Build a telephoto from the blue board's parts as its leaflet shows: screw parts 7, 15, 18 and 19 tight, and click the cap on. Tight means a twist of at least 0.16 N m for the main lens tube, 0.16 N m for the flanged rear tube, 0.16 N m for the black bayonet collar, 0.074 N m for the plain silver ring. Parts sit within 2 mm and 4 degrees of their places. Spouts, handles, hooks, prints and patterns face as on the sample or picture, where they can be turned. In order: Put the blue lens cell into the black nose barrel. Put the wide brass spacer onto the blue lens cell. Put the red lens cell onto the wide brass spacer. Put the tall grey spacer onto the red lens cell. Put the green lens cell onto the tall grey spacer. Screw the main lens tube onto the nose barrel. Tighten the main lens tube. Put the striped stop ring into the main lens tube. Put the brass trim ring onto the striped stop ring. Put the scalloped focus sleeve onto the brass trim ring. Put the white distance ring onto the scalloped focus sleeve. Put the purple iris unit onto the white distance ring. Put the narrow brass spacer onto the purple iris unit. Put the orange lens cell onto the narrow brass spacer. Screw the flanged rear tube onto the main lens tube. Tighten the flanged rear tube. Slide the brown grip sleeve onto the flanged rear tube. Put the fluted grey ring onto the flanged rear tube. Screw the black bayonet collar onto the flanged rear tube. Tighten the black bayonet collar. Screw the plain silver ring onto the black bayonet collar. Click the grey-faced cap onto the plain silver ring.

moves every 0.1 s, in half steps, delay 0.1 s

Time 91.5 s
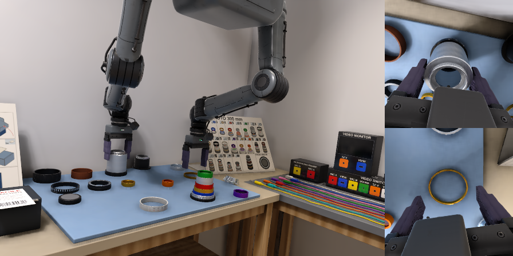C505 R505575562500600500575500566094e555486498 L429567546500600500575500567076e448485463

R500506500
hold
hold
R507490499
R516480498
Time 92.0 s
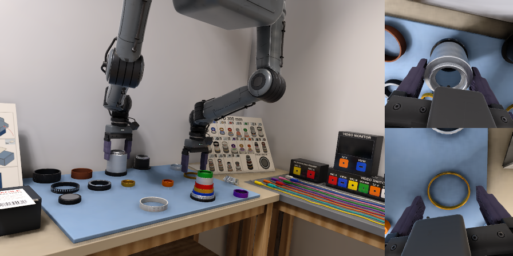C505 R505576562500600500575500566094e556486498 L429567546500600500575500566076e448485463

R528470496
R532464496
R526478495
R516496498
R507502499
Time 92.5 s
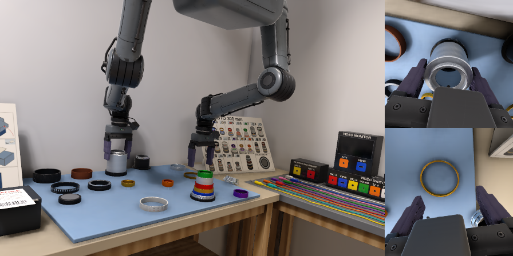C505 R512570560500600500575500566094e562484494 L429567546500600500575500567076e448485463

hold
hold
hold
R497482500
R493468501
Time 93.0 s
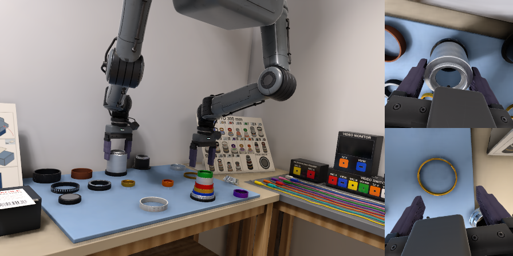C505 R512568560500600500575500566094e563484494 L429567546500600500575500566076e448485463

R485470504
R472484504
R469522506
R474558505
R482560499
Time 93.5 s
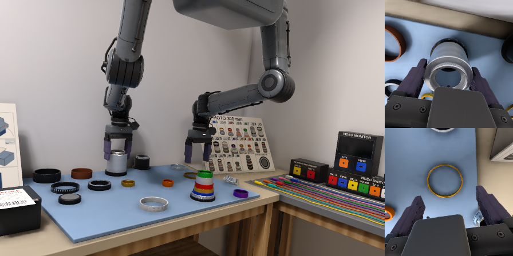C505 R506571562500600500575500566094e559486498 L429567546500600500575500566076e448486463

R492544499
R500524500
hold
hold
hold
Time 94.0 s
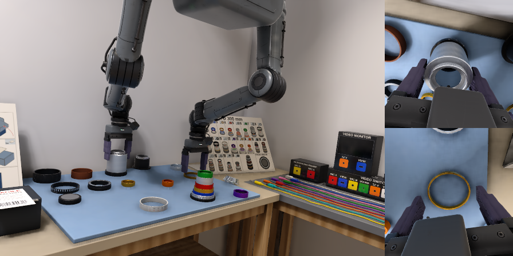C505 R505577561500600500575500566094e555486498 L429567546500600500575500566076e448485463

R507490499
R516478498
R528468496
R532466496
R528478496
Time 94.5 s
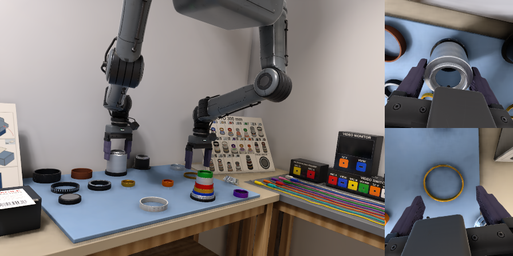C505 R511570561500600500575500566094e561484495 L429567546500600500575500567076e448485463

R516496498
R507502499
hold
R500500500
hold
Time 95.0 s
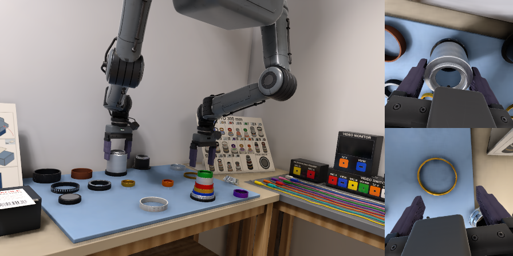C505 R513570560500600500575500566094e562484494 L429567546500600500575500566076e448485463

R500498500
R497484500
R493470501
R482470503
R474484505
R469522506e467508513
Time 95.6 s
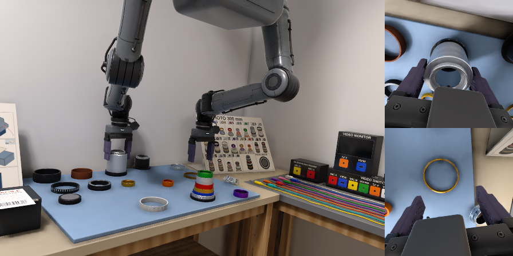C505 R509564561500600500575500566094e565485498 L429567546500600500575500567076e448485463

R474558505e443506498
R480560500e450502494
R493544501
R500522500
R502506499
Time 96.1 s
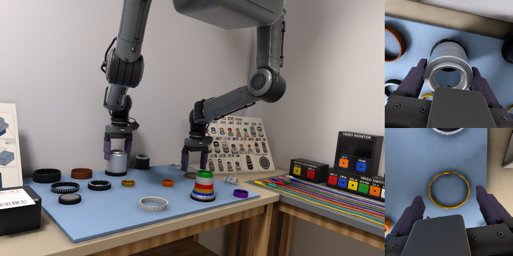C505 R505576562500600500575500566094e555486498 L429567546500600500575500566076e448485463

hold
R500500500
hold
R507490499
R516480498
R528470496
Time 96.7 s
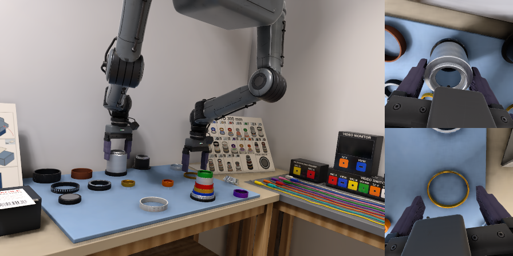C505 R507574561500600500575500566094e557485497 L429567546500600500575500567076e448485463

R532464496
R528478496
R516496498
hold
R502500499
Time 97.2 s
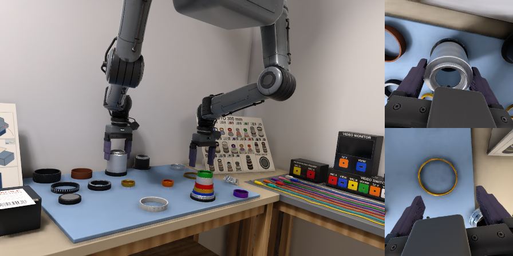C505 R513570560500600500575500566094e561484494 L429567546500600500575500567076e448485463

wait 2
R498484501
R494468502
R484470502
R472484504
R469522506
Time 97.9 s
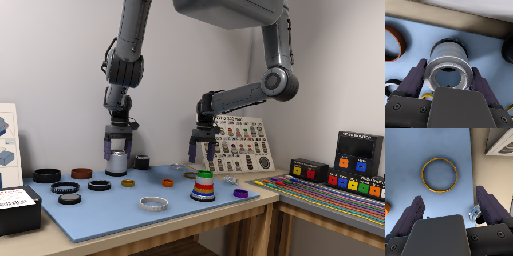C505 R510564561500600500575500566094e565485498 L429567546500600500575500567076e448485463

R472558506
R482562499
R492544499
R500522500
hold
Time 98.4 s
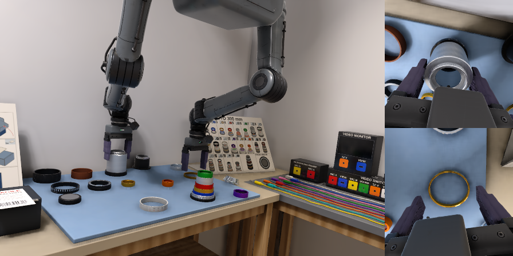C505 R505576561500600500575500566094e555486498 L429567546500600500575500567076e448485463

hold
hold
R506492498
R516480498
R528468496
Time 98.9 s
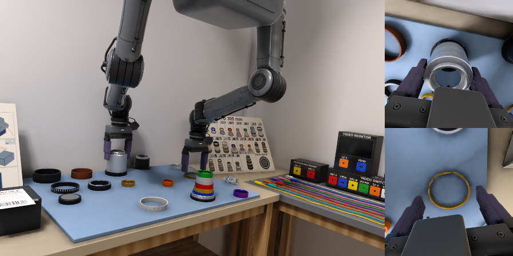C505 R506575561500600500575500566094e557485497 L429567546500600500575500566076e448485463

R533464497
R528478496500498500500
R516496498
R506502498
hold
